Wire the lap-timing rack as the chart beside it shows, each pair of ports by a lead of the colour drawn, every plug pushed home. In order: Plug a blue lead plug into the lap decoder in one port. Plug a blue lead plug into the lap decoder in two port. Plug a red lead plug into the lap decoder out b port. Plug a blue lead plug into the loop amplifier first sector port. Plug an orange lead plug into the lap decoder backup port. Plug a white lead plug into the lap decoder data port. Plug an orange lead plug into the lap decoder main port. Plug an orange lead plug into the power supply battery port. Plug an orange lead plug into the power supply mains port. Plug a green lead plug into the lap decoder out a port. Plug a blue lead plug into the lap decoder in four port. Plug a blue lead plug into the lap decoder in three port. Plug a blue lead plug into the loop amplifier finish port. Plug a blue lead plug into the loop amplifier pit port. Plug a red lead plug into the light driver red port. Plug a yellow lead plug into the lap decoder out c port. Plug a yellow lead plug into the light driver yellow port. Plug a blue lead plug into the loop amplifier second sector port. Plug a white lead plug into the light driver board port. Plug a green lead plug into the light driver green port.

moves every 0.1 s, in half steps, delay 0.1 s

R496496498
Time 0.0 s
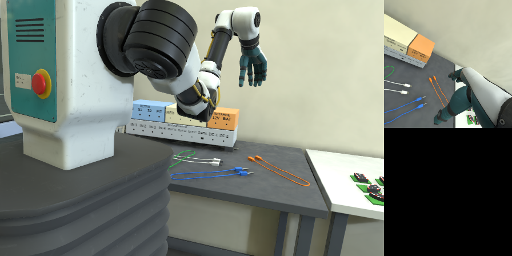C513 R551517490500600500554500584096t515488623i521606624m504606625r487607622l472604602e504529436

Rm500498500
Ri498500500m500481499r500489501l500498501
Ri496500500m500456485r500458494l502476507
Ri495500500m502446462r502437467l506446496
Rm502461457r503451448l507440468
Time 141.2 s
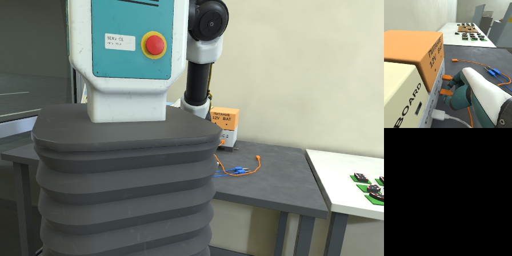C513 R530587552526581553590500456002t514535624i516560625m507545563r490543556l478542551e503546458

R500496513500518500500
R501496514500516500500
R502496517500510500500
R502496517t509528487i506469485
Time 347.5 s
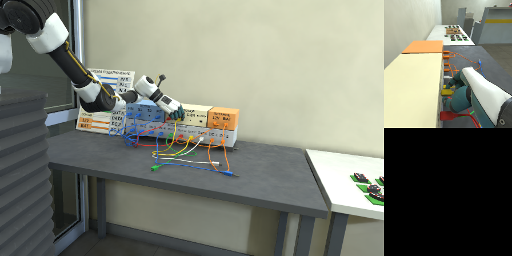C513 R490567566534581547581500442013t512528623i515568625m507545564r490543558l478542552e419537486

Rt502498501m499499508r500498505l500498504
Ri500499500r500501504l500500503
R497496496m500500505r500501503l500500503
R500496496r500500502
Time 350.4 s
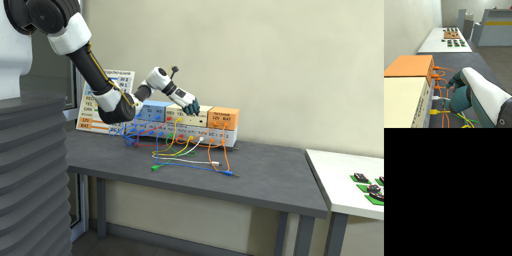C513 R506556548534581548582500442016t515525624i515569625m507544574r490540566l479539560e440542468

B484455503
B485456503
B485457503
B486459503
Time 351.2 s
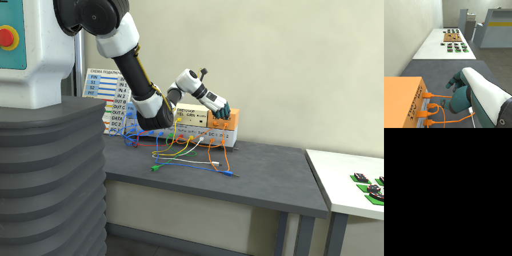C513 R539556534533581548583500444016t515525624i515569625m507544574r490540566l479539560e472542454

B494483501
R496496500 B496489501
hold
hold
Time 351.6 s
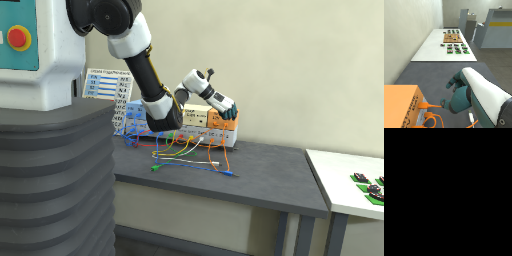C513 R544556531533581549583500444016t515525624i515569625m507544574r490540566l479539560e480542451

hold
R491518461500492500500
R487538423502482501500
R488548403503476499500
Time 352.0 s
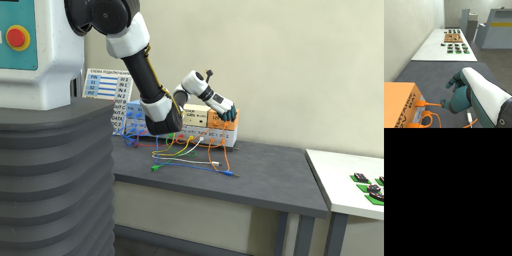C513 R543557530532581549584499446016t515525624i515569625m507544574r490540566l479539560e481544447

R490544408503476499500
R488546412501476498500
R486546416501478498500
R488546416502478501500
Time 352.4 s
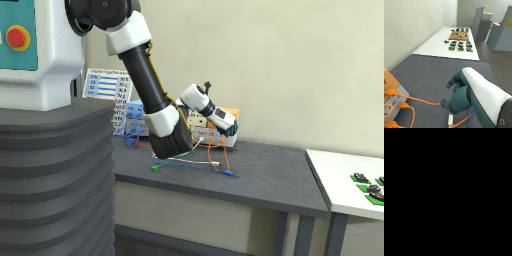C513 R540569508523580556593499463016t515525624i515569625m507544574r490540566l479539560e487551418

R491544420502476501500
R491544427502476501500
R492542443503476499500
R495542468503476499500
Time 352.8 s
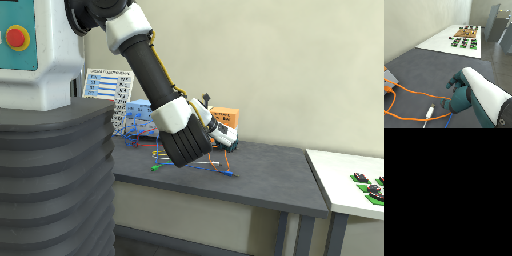C513 R538578494514579559597500477016t515525624i515569625m507544574r490540566l479539560e496545392

R498538490500478500500
R499522502500486500500
hold
R499498502
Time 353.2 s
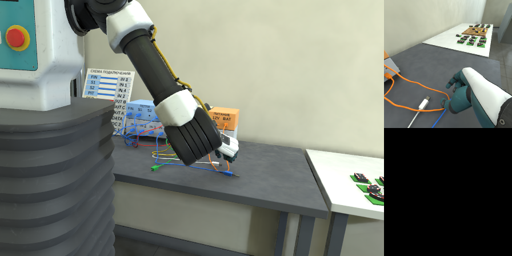C513 R537586490505579562600500492016t515525624i515569625m507544574r490540566l479539560e500540383

hold
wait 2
R498498504
R500500504
R500500504
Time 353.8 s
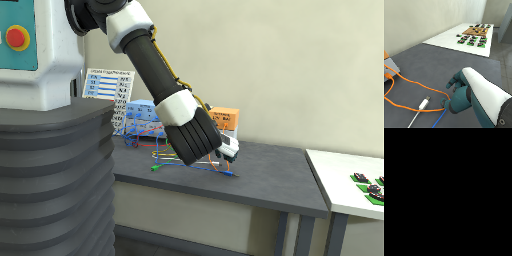C513 R537586490505579562600500492016t515525624i515569625m507544574r490540566l479539560e500540383

hold
hold
hold
R506510514500494500500t500502500i500498500
R515522526500490500500t501510498i501491498m500500499r500500499l500500499
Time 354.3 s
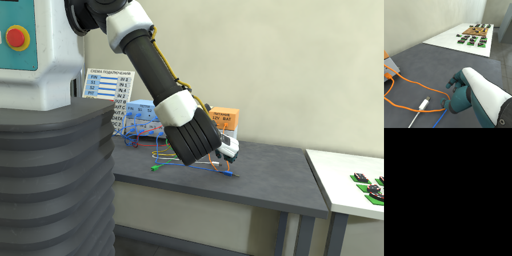C513 R538586490505579562600500492016t515525624i515569625m507544574r490540566l479539560e500540383

R519530533500486500500t500505499i500496499m499500500r500501500l500500499
R518530530500486500500t501511497i501490497m500500498r500501498l500500498
R510532519t500500501i500501500m500500501r500500501l500500501
R502530510t500505499i500495499m500500498r500500499l500500499
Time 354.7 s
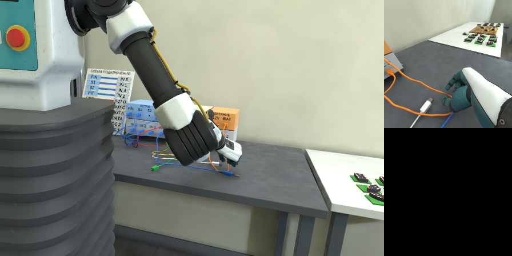C513 R541592495500579562600500500007t515531623i516563624m506544574r490540565l479539559e499542388

R498526504t500494502i499507502m500500501r500500501l500500501
R497518501t500494501i499505502r500500501
R497510501
hold
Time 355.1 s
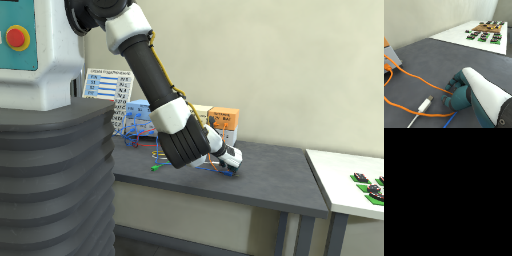C513 R542598497499579562600500502008t516531624i516564625m506543574r490540565l479539559e495545391

hold
hold
Rt499505500i500495500
hold
Rt500505500i501494500
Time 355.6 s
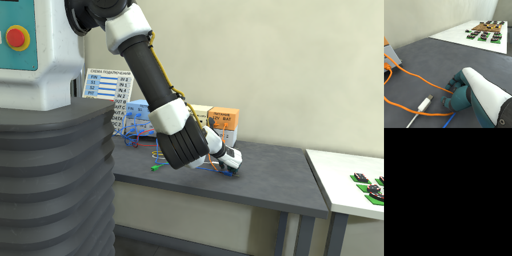C513 R542599497499579562600500502008t515531624i515563626m506544574r490540566l479539559e495546391

Rt500504500i500494500
Rt500504500i500494500
Rt500504500i501494500
Rt500504500i501494499
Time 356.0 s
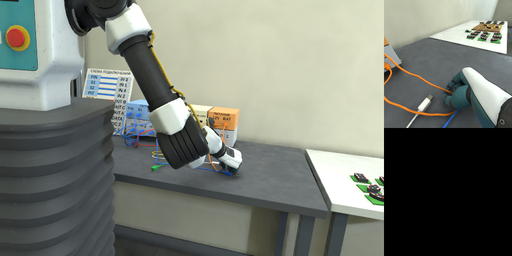C513 R542599497499579562600500502000t515536624i516556626m506544574r490540566l479539559e495546391

Rt500504500
Rt500504500i501495499
Rt500505500
Rt500506500
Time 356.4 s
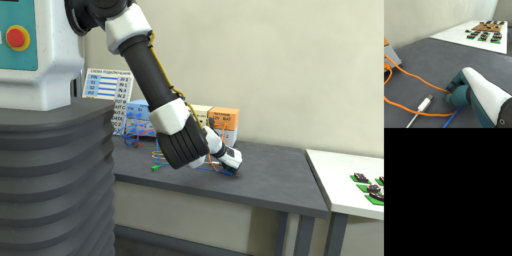C513 R542599497499579562600500502000t515539625i517552626m506544574r490540566l479539559e495545391

Rt500506500i500496499
Rt500506499
Rt501507497i501493498r500500499
Rt501514495i502486495m500500497r500500497l500500498
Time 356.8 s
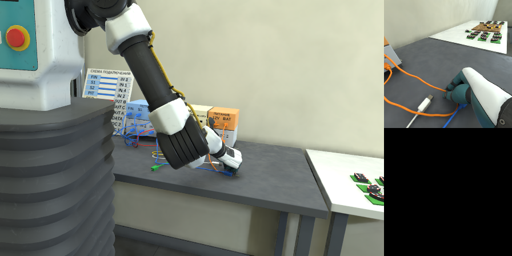C513 R542599497499579562600500502000t515542626i516552626m506544574r490540566l479539559e495545391

R501478503500504500500t501519494i503482493l501500497
R501444507500510500500m500500497r500500497
R501414512498514499500t502519493m500500497r500500497l501501497
R502402513498518499500t502519493m500500497r500500497
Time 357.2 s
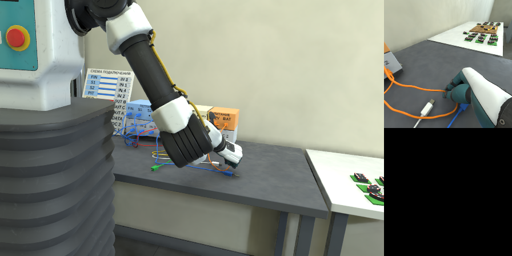C513 R542592498502578562600500497000t515542626i518551626m506544570r490540562l479539557e497544391

R506400514500522500500m500500497r500500497l500500498
R509396516500524500500i501482492m500500497r500500497l500500498
R516396517500524500500m500500497l500500498
R524402519500520500500m500500497r500501498l500501498
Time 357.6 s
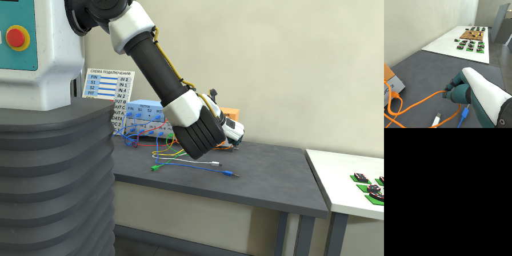C513 R544571500511579561598500482000t515542626i519551626m507544566r490540559l479540553e504540395

R535412519500516500500
R549430519498512499500m500501498r499501499l500501499
R565456519r499501499l500501499
R579484522m500501499
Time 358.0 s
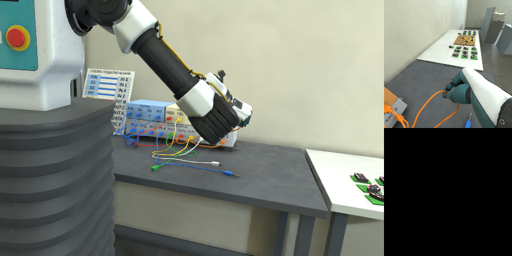C513 R554555504518579559596500471000t515542626i519551626m507544563r490541557l478541552e512534403

R583512522r500501499
R583534524r500501499
R574552524
R562566524
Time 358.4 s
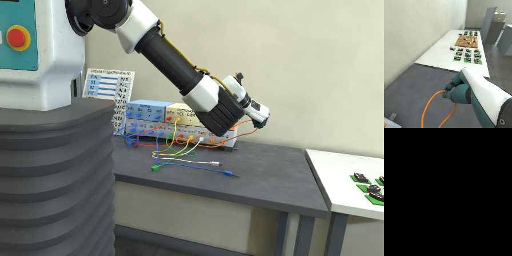C513 R569558508518579559596500471000t515542626i519551626m507545563r490542556l478542551e516530409

R548578521
R529588518
R512594511
R496596507
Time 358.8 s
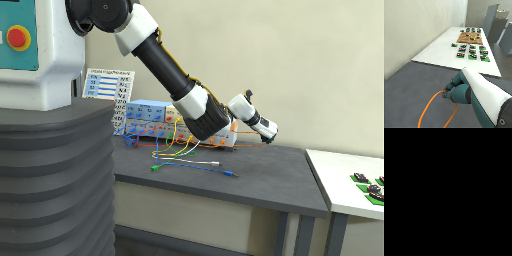C513 R581576513517579559596500471000t515542626i519551626m507545563r490542556l478542551e509536420

R486590504
R479586500
R482562499
R487528500
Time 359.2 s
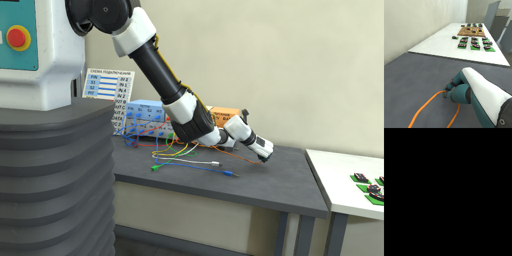C513 R579595513518579558596500471000t515542626i519551626m507545563r490542556l478542551e501541428

hold
R496498498
hold
hold
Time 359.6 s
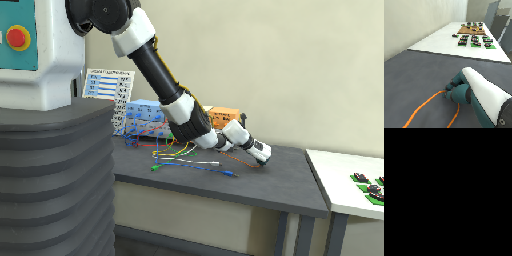C513 R578597514518579559596500471000t515542626i519551626m507545563r490542556l478542551e499542429

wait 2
R497494496
hold
R497494496
hold
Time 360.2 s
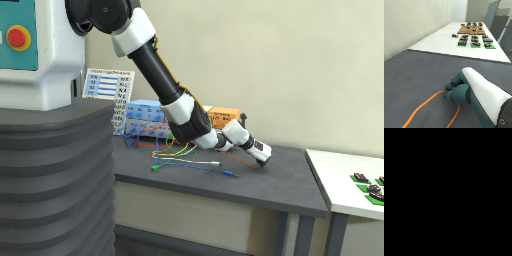C513 R578597513518579559596500471000t515542626i519551626m507545563r490542556l478542551e499542429

hold
Rr500501500
Rt501510496i500489495m500499502r500500502l500499501
Rt500494499i497504499m500499506r500498506l501498505
Rt501486499i497518501m500498508r500498505
Rt502484500i497520501m500499508r500498507l501499506
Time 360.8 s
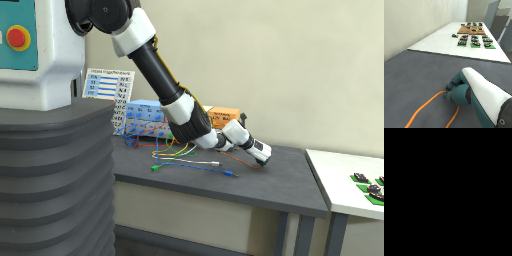C513 R578597513518579559596500471000t514542625i518551625m507544565r490542559l478540553e499542428

Rt500487500i498513500m500500506
Rt499494500i499503499m500500502l500499502
Rm500501501l500500501
Rl500500501
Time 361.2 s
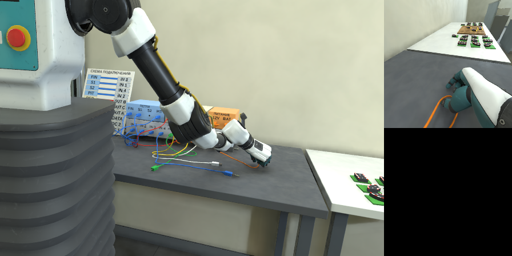C513 R578597513518579559596500471015t515526625i515569626m507543574r490540565l479539559e499542428

hold
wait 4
R493476501
R486450501
R486424492
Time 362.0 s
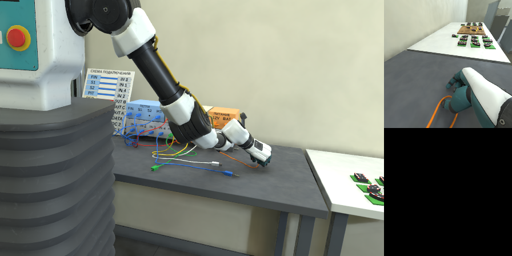C513 R578596513518579559596500471016t515525625i515569625m507544574r490540566l479539560e499542428

R489416483
R492442485
hold
R498496499
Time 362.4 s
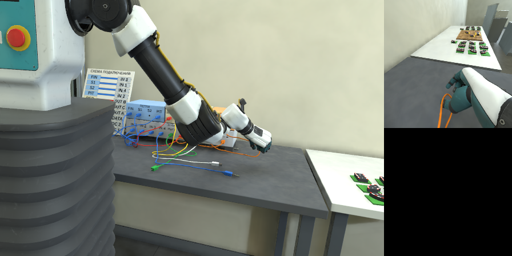C513 R576582511518579559596500471016t515525625i515569625m507544574r490540566l479539560e504540419

hold
hold
hold
R504526505486500504500t500496500i500504500
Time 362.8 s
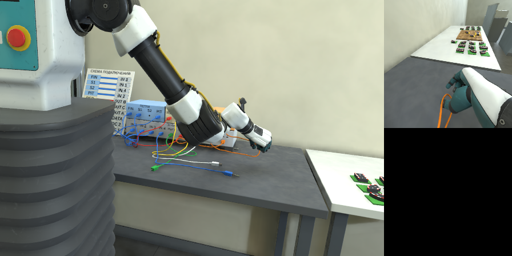C513 R576582511518579559596500471016t515525625i515569625m507544574r490540566l479539560e505540419

R510558510472500510500
R511570513465500511500
R510562512466500509500
R500542504474500506500
